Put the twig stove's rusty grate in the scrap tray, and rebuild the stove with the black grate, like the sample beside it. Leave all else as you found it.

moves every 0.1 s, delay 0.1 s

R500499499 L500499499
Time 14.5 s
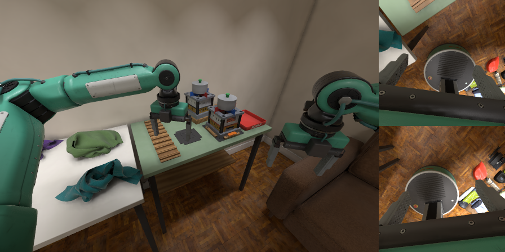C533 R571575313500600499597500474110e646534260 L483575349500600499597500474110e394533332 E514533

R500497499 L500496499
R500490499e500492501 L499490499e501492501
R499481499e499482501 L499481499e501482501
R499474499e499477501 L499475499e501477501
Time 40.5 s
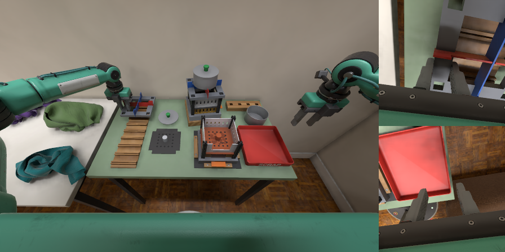C550 R605597335500600500600500499048e659550258 L412631389499600499600501498027e370555310 E500550

hold
L502501501500501499500
L504503502
L503507502501500499500
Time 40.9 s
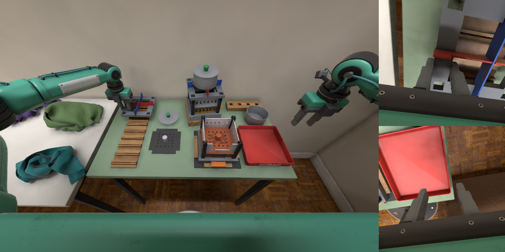C550 R605597335500600500600500499048e659550258 L412631390500600499600500498027e370555310 E500550

L500509500
L499510499e503504503
Re499496502 L500508499500500499500e505502505
L500505499
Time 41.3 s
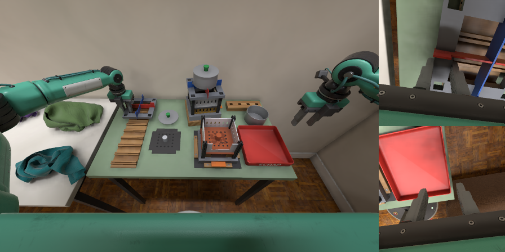C550 R605597335500600500600500499048e659550258 L413636390500600499600500498027e371557311 E500550

R500499499 L500503499500500500525
hold
L500501499
L500500499
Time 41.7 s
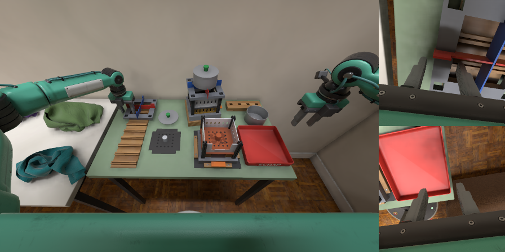C550 R605598335500600500600500499048e659549258 L413637390500600499600500498052e372557311 E500550

hold
hold
L499489499
L500477499
L501461498
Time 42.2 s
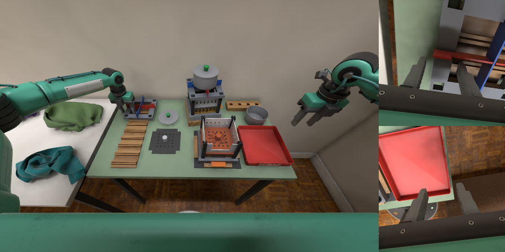C550 R605598335500600500600500499048e659549258 L413636390500600499600500498052e372557311 E500550

L502452496500500500474
L511451491e499478499
L523458485
L535471478
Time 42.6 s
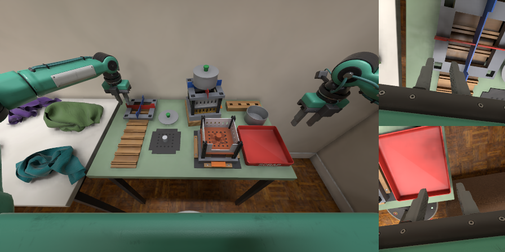C550 R605598335500600500600500499048e659549258 L415618389500600500600500498026e370550309 E500550

L542483474
L546489472e508493506
L547490472e511491508
L547491471
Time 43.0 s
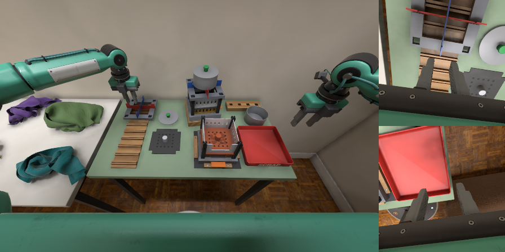C550 R605598335500600500600500499048e659549258 L429610380500600500600500498026e371545310 E500550

L547492470
L546492471
L547491471
L546491471e522493515
